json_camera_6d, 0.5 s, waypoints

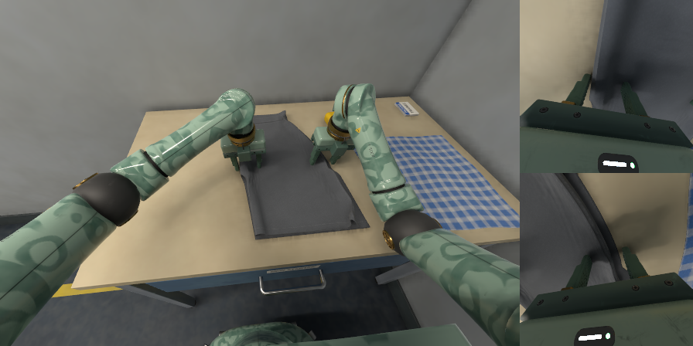R 194 -39 607, -7 55 84, 99 -5 11, 56. L -36 -24 595, 6 55 83, 99 -12 1, 56. Base. Head -6 52. Camera 1267, 0 -62 -78
{"right": {"position": [0.194, -0.039, 0.607], "rotation": [-0.098, -0.837, 0.538, 0.993, -0.045, 0.110], "gripper": 0.056}, "left": {"position": [-0.036, -0.024, 0.595], "rotation": [-0.107, -0.828, 0.550, 0.992, -0.124, 0.007], "gripper": 0.056}, "base": [0.000, 0.000, 0.000], "head": [-0.100, 0.902]}

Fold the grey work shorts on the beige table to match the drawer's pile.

{"right": {"position": [0.190, -0.037, 0.610], "rotation": [-0.088, -0.842, 0.532, 0.994, -0.040, 0.101], "gripper": 0.046}, "left": {"position": [-0.032, -0.024, 0.597], "rotation": [-0.106, -0.832, 0.545, 0.993, -0.120, 0.011], "gripper": 0.046}, "base": [0.000, 0.000, 0.000], "head": [-0.100, 0.902]}
